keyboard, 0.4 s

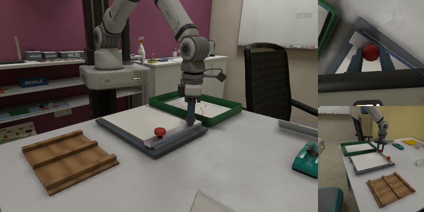R 108 260 640, 0 100 0, -10 0 -99, 32. Base. Camera 318, 0 32 95, 100 -1 0

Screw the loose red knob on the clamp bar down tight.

> z15
